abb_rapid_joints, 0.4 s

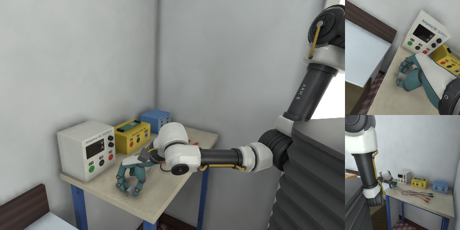R joints 12 -1 86 -25 -62 52, 527 -282 17, 17 8 -98, 72 -70 7, 28, tips 15 25 124, 24 68 125, 6 68 125, -10 42 60, -22 40 54. Torso joints 378. Camera 545 250 442, -24 -91 -33, -97 24 4
MoveAbsJ [12.0,-0.6,85.8,-24.6,-61.7,52.1], vmax, fine, tool0;
g_MoveTo 28.1;
Set_thumb [15.3,25.3,123.9];
Set_index [24.2,68.4,125.5];
Set_middle [6.1,68.5,125.2];
Set_ring [-10.0,41.5,59.6];
Set_little [-21.8,40.2,53.9];
Set_torso [377.9];

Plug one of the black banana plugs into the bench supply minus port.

MoveAbsJ [12.4,0.3,90.9,-23.0,-67.2,51.2], vmax, fine, tool0;
g_MoveTo 28.6;
Set_thumb [15.3,25.4,124.0];
Set_index [24.2,69.4,124.8];
Set_middle [6.1,68.3,125.4];
Set_ring [-9.9,41.3,64.6];
Set_little [-21.6,39.5,57.8];
